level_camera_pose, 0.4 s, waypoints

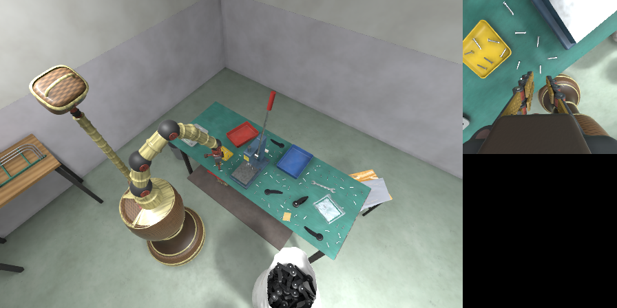R -150 1492 895, 0 100 0, 21 0 -98, 29. Base. Camera 2293, -3 83 56, 100 4 0
R463873474500600500521500402029 B500500500

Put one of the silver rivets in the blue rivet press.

R462875473500600500521500402021
